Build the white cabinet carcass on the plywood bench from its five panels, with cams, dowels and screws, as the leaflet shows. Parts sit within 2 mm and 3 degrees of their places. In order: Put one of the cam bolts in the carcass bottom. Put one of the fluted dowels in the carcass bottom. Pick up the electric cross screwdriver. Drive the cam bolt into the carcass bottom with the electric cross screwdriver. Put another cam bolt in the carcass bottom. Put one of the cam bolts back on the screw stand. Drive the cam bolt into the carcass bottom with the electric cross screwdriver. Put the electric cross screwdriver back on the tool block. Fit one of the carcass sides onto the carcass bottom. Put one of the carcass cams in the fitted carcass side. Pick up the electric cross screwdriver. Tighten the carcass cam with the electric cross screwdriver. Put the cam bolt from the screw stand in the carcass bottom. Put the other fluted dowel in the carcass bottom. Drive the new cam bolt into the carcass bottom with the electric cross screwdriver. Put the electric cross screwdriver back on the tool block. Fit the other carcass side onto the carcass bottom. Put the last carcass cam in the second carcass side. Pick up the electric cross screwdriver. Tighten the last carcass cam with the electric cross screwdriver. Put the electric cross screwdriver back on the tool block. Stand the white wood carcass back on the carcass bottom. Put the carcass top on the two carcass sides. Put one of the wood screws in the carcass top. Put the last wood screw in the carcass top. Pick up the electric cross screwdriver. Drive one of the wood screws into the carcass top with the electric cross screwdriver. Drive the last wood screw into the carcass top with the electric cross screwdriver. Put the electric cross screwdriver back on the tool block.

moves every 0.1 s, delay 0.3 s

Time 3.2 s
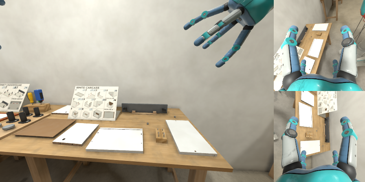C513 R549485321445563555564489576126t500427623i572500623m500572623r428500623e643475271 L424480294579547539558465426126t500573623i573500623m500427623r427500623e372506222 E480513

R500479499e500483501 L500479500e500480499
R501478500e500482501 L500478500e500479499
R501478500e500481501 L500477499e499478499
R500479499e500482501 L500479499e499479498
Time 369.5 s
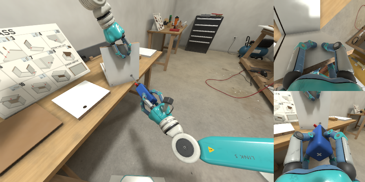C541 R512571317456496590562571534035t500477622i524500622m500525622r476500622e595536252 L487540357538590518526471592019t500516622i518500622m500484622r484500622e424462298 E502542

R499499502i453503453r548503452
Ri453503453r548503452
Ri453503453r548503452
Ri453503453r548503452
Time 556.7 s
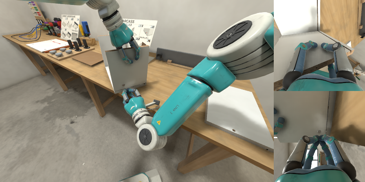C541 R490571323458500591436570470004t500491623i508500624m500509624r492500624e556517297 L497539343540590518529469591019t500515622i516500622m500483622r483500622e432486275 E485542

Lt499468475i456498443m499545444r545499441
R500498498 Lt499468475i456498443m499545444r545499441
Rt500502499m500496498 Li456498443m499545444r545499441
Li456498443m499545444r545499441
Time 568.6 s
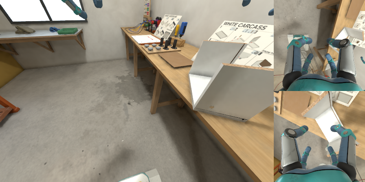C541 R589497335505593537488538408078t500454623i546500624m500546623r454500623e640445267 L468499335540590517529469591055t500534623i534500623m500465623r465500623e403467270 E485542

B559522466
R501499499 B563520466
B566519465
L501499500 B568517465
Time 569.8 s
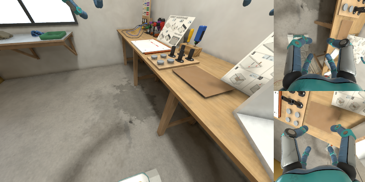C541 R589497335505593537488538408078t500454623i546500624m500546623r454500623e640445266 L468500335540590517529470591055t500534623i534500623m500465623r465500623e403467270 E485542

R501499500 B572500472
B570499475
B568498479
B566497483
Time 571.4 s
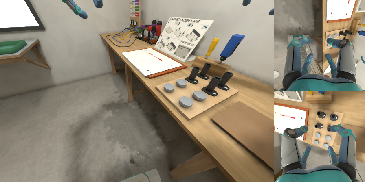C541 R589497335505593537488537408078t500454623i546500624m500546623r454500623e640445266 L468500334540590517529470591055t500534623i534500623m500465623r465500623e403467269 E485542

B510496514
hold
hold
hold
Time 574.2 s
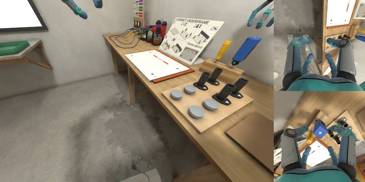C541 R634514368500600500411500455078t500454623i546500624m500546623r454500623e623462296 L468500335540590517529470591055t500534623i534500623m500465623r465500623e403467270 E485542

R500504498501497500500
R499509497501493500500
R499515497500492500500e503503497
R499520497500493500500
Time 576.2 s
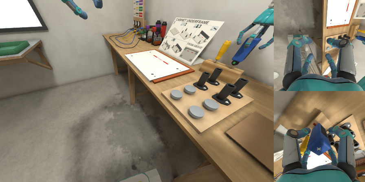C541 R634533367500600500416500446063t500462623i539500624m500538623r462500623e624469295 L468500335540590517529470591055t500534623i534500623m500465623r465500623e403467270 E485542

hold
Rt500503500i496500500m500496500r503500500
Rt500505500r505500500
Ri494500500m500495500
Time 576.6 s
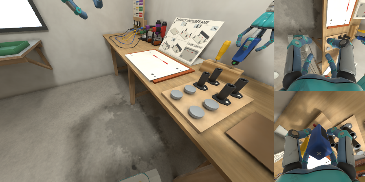C541 R634535367500600500416500446059t500464623i536500623m500536623r464500623e624470295 L468500335540590517529470591055t500534623i534500623m500465623r465500623e403467270 E485542

Rt500505500i494500500m500495500r505500500
Rt500505500i494500500m500495500r505500500
Ri494500500m500495500r505500500
Rt500504500i494500500m500495500r505500500
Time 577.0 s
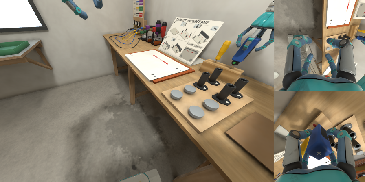C541 R634535367500600500416500446052t500467623i533500623m500533623r467500623e624470295 L468500335540590517529470591055t500534623i534500623m500465623r465500623e403467270 E485542

Rt500504500i494500500m500495500r505500500
Rt500504500i494500500m500495500r501500500
Rt500506498i490500496m500491497r509500497
Rt500522489i467500480m500467481r533500482
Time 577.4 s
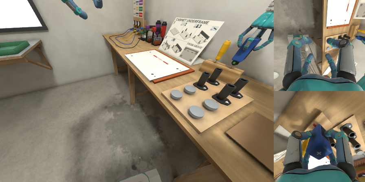C541 R634535367500600500416500446042t500472623i526500623m500527623r472500623e624470295 L468500335540590517529470591055t500534623i534500623m500465623r465500623e403467270 E485542

Rt500535475i454500458m500454459r548500460
Rt500539469i452500448m500451450r550500450
Rt500538470i452500449r549500451
Ri452500450
Rr549500452
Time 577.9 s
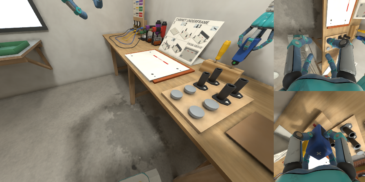C541 R634535367500600500416500446035t500476622i523500623m500524623r474500623e624470295 L468500335540590517529470591055t500534623i534500623m500465623r465500623e403467270 E485542

hold
hold
hold
hold
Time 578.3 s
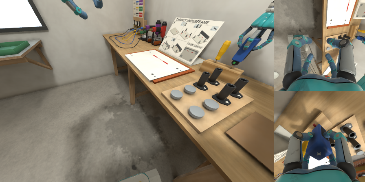C541 R634535367500600500416500446035t500476622i523500622m500524622r475500622e624470295 L468500335540590517529470591055t500534623i534500623m500465623r465500623e403467270 E485542

R501496499
hold
hold
R500497498500499499500
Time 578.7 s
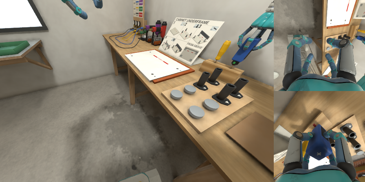C541 R634535367500600500416500446035t500476622i523500622m500524622r475500622e624470295 L468500335540590517529470591055t500534623i534500623m500465623r465500623e403467270 E485542

hold
R500494499
R500487499
R500476499
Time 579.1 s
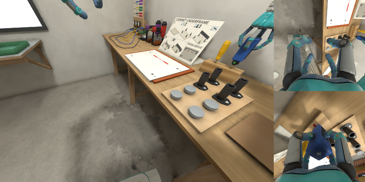C541 R634535367500600500416500446035t500476622i523500622m500524622r475500622e624470295 L468500335540590517529470591055t500534623i534500623m500465623r465500623e403467270 E485542

R500462498
R500453499
R500451499
R500450499
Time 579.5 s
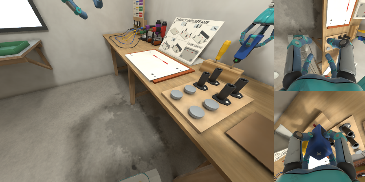C541 R634530367500600500416500445035t500476622i523500622m500524622r475500622e624468295 L468500335540590517529470591055t500534623i534500623m500465623r465500623e403467269 E485542

R500450499e494479501
R500450498e491477504
R500450498
R499451499
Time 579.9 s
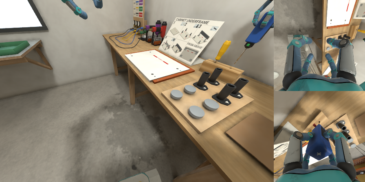C541 R634510367501600500416501445035t500476622i523500622m500524622r475500622e624460295 L468500335540590517529470591055t500534623i534500623m500465623r465500623e403467270 E485542

R499453499
R500458499
R500469498
R499481498
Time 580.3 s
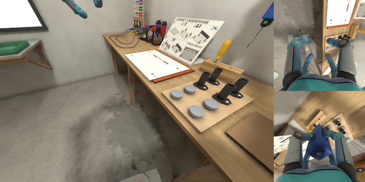C541 R634489367501600500416501445035t500476622i523500622m500524622r475500622e619450297 L468499335540590517529470591055t500534623i534500623m500465623r465500623e403467270 E485542

R500491499
hold
hold
hold
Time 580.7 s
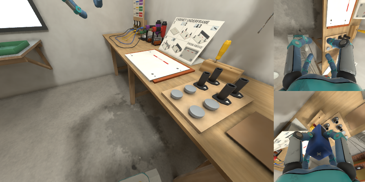C541 R634476367501600500416501445035t500476622i523500622m500524622r475500622e609444302 L468499335540590517529470591055t500534623i534500623m500465623r465500623e403467270 E485542

hold
hold
R500498498
R500499498
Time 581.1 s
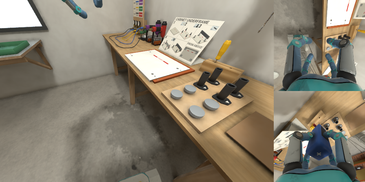C541 R634475367501600500416501445035t500476622i523500622m500524622r475500622e608443302 L468499335540590517529470591055t500534623i534500623m500465623r465500623e403467270 E485542

hold
hold
hold
B499500500
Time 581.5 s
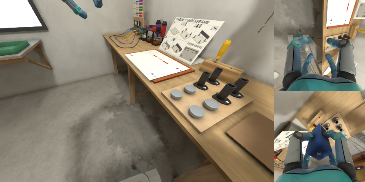C541 R634476367501600500416501445035t500476622i523500622m500524622r475500622e609444302 L468499335540590517529470591055t500534623i534500623m500465623r465500623e403467270 E485542

R500497498 B495500500
B488500500
B482500501
B476500501
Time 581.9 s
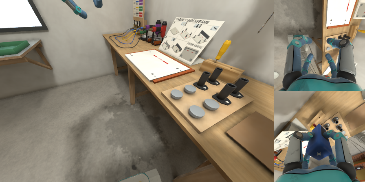C541 R634476367501600500416501445035t500476622i523500622m500524622r475500622e609444301 L468499335540590517529470591055t500534623i534500623m500465623r465500623e403467269 E485542

B470500501
B464500501
B458500502
B453500502
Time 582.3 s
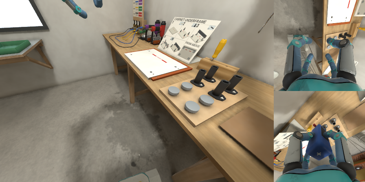C541 R634476367501600500416501445035t500476622i523500622m500524622r475500622e609444301 L468499335540590517529470591055t500534623i534500623m500465623r465500623e403467269 E485542

B447500502
B443500502
B439500502
B435500503
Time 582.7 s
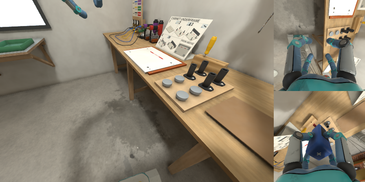C542 R634476367501600500416501445035t500476622i523500622m500524622r475500622e610444301 L468499334540590517529470591055t500534623i534500623m500465623r465500623e403467269 E485542

B432500503
B431500503
B429500503
B427500503
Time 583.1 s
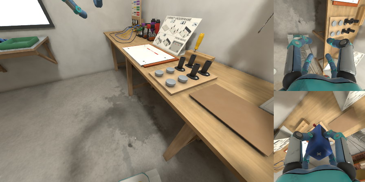C542 R634476367501600500416501445035t500476622i523500622m500524622r475500622e610444301 L468499334540590517529470591055t500534623i534500623m500465623r465500623e403467269 E485542

B427500502
B428500503
B428500503
B429500503
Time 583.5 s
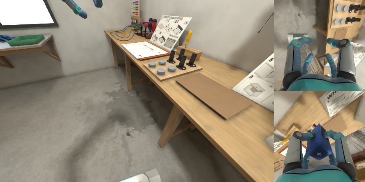C541 R634476367501600500416501445035t500476622i523500622m500524622r475500622e609444301 L468499334540590517529470591055t500534623i534500623m500465623r465500623e403467269 E485542

B431500503
Rt500537471i452501451m499452451r549501452 B433500503
B437500502
B441501502
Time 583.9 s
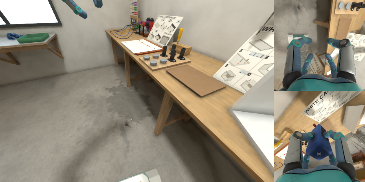C541 R634476367501600500416501445035t500476622i523500622m500524622r475500622e609444301 L468499335540590517529470591055t500534623i534500623m500465623r465500623e403467269 E485542

B444501503
B449500503
B455500504
B460500503
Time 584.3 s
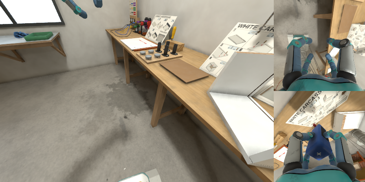C541 R634476367501600500416501445035t500476622i523500622m500524622r475500622e609444302 L468499335540590517529469591055t500534623i534500623m500465623r465500623e403467270 E485542

B465500503
B471500503
B477500503
B484500503
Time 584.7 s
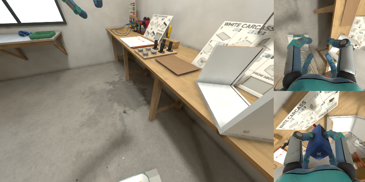C541 R634476367501600500416501445035t500476622i523500622m500524622r475500622e609444302 L468499335540590517529469591055t500534623i534500623m500465623r465500623e403467270 E485542

B490501502
B496501500
B500501495
B500501486
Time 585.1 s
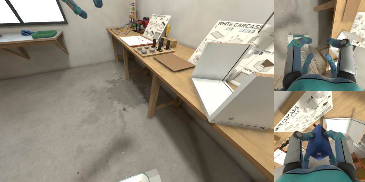C541 R634476367501600500416501445035t500476622i523500622m500524622r475500622e609444302 L468499335540590517529469591055t500534623i534500623m500465623r465500623e403467270 E485542

B500501474
R503497495 B500500464
R503497496500501501500 B499499456
R501498498 L501499499 B499497449
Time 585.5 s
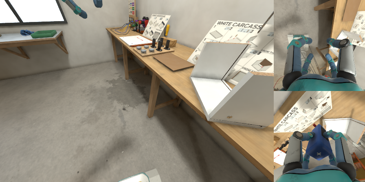C542 R634476367501600500416501445035t500476622i523500622m500524622r475500622e610444301 L468500335540590517529470591055t500534623i534500623m500465623r465500623e403467269 E485542

B499496443
L501499501 B499494437
R501497498i452501451m499452451r549501451 B498492432
R501497498i452501451m499452451r549501451 B498489430
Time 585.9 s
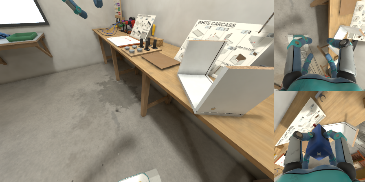C541 R634476366500600500416500446035t500476622i523500622m500524622r475500622e608444303 L468499335540590517529469591055t500534623i534500623m500465623r465500623e403467270 E485542

Ri452501451m499452451r549501451 L499499499 B499486424
Ri452501451m499452451r549501451 B499484419
Ri452501451m499452451r549501451 B500481419
Ri452501451m499452451r549501451 B501478418
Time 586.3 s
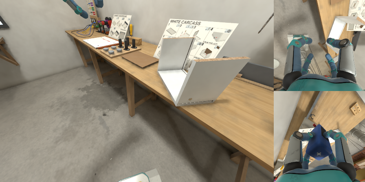C541 R634476366500600500416500446035t500476622i523500622m500524622r475500622e608444302 L469499335540590517529470591055t500534623i534500623m500465623r465500623e403467270 E485542

Ri452501451m499452451r549501451 B501476421
R500498500i452501451m499452451r549501451 B501472431
Ri452501451m499452451r549501451 L499499500 B501469433
Ri452501451m499452451r549501451 B501467435
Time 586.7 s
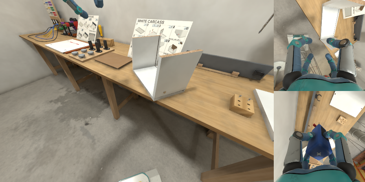C541 R635476366500600500416500446035t500476622i523500622m500524622r475500622e608444302 L469499335540590517529470591055t500534623i534500623m500465623r465500623e403467270 E485542

Ri452501451m499452451r549501451 B500464443
R499498500i452501451m499452451r549501451 B500461451
Ri452501451m499452451r549501451 B500459453
R501497499i452501452m499452451r549501451 B499457462
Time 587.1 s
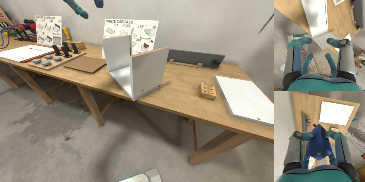C541 R635476366500600500416500446035t500476622i523500622m500524622r475500622e608444302 L469499335540590517529470591055t500534623i534500623m500465623r465500623e403467270 E485542

Ri452501452m499452451r549501451 B499454477
Ri452501452m499452451r549501451 B498453476
R502496496i453501452m499452451r549501451 B499452482
R500499500i452501452m499452451r549501451 L501498498 B498451495
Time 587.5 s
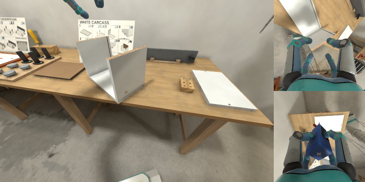C541 R635476366500600500415500447035t500476622i523500622m500524622r475500622e607444302 L469499335540590517530470591055t500534623i534500623m500465623r465500623e403467270 E485542

Ri453501452m499452451r549501451
R495496500i452501452m499452451r549501451e506500496
Ri453501452m499452451r549501451e508499495
Ri453501452m499452451r549501451e502501498
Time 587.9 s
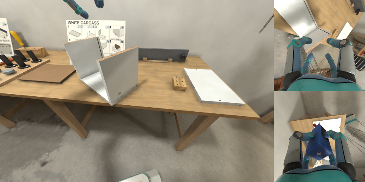C541 R635476366500600500416500447035t500476622i523500622m500524622r475500622e606444303 L469499335540590517530470591055t500534623i534500623m500465623r465500623e403467270 E485542

Ri453501452m499452451r549501451e500502499
Ri453501452m499452451r549501451e499500499
Ri453501452m499452451r549501451e499500499 L499498499
Ri453501452m499452451r549501451e499500499
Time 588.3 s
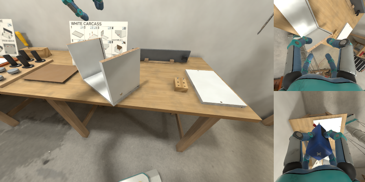C541 R635477367500600500416500446035t500476622i523500622m500524622r475500622e608445302 L469501335540590517530470591055t500534623i534500623m500465623r465500623e402468270 E485542

Ri453501452m499452451r549501451e499500499
Ri453501452m499452451r549501451e498499499
Ri453501452m499452451r549501451 B500500500
Ri453501452m499452451r549501451
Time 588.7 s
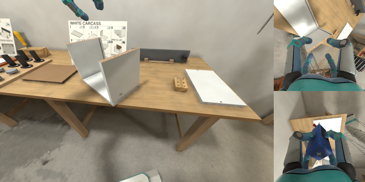C541 R634477367500600500416500446035t500476622i523500622m500524622r475500622e609445302 L469501335540590517529470591055t500534623i534500623m500465623r465500623e403468269 E485542

Ri453501452m499452450r549501450 L501500498501502501500t500503500i503500500m500498500r498500500
R506498495500501500500i453501452m499452450r549501450 L506502496504507502500
R504497494i453501452m499452450r549501450 L510503491509514505500
R499497497i453501452m499452451r549501451 L510509488513522508500
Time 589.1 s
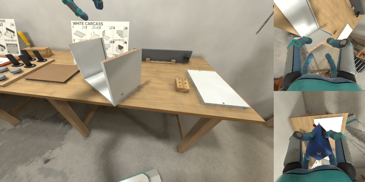C541 R634477367500600500416500446035t500476622i523500622m500524622r475500622e608444302 L469500335540590517530469591055t500534623i534500623m500465623r465500623e403468270 E485542

R495497502500499500500i453501452m499452451r549501451 L511514487516528510500
Ri453501453m499452451r549501451 L514516486517531512500
Ri453501452m499452450r549501450 L517515484518533513500
Ri453501452m499452450r549501450 L517515483517533514500
